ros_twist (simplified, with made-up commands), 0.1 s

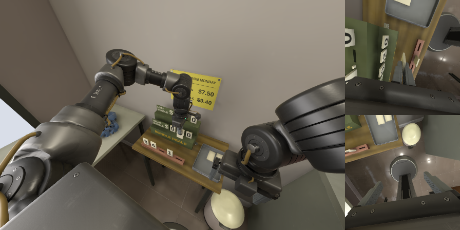R 313 -49 312, 0 0 -100, 0 -100 0, 110. L 529 225 185, 0 0 -100, -100 -4 0, 5. Base. Camera 124 43 684, 66 38 -65, 50 -87 0

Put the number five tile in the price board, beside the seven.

right_twist: {linear: {x: 0.000, y: 0.000, z: 0.000}, angular: {x: 0.00, y: 0.00, z: 0.00}}
right_gripper: {position: 0.110}
left_twist: {linear: {x: 0.139, y: 0.040, z: 0.079}, angular: {x: 0.00, y: 0.00, z: 0.00}}
left_gripper: {position: 0.006}
cmd_vel: {linear: {x: 0.000, y: 0.000}, angular: {z: 0.00}}
